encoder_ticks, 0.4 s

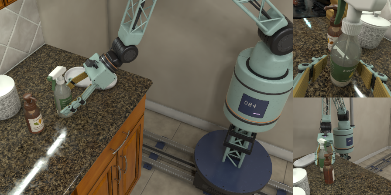R joints 54 46 117 -18 -38 6, 644 -722 67, 63 -52 -58, -64 -77 0, 94. Torso joints 163. Camera 1398 -34 1012, -68 -28 -68, -42 91 4
2657,2567,3381,1841,1615,2122,94,163

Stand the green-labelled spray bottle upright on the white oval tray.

2657,2569,3385,1846,1605,2116,54,163
